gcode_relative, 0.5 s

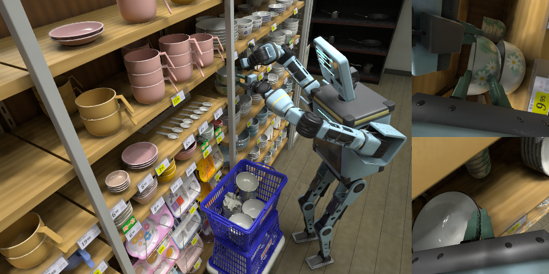R 458 -419 1434, 33 -74 -58, -94 -33 -12, 5. L 495 -329 1409, 43 -91 0, 2 1 -100, 36. Camera 961 1104 2113, -14 -80 -59, -97 22 -7

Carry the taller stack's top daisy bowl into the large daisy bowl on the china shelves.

T1 G91 G1 X0.0 Y5.0 Z-10.7 A2.2 B-0.4 C-8.6 S0.0
T2 G91 G1 X-11.1 Y22.0 Z2.6 A0.0 B0.0 C0.0 S48.0
